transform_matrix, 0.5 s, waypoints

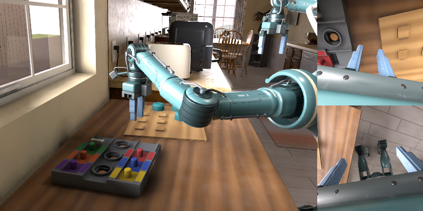R 414 -47 298, 0 0 -100, 0 -100 0, 110. L 320 601 97, 1 0 -100, 62 -79 0, 32. Base. Camera -530 900 416, 87 -39 -30, -39 -92 4
right matrix: 1.000 0.000 -0.001 0.414 0.000 -1.000 0.000 -0.047 -0.001 0.000 -1.000 0.298; gripper: 0.110
left matrix: 0.788 0.616 0.007 0.320 0.616 -0.788 0.001 0.601 0.006 0.003 -1.000 0.097; gripper: 0.032
base: 0.000 0.000 0.000

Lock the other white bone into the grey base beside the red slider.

right matrix: 1.000 0.000 0.000 0.414 0.000 -1.000 0.000 -0.047 0.000 0.000 -1.000 0.298
left matrix: 0.951 0.309 0.003 0.379 0.309 -0.951 0.000 0.418 0.003 0.001 -1.000 0.097
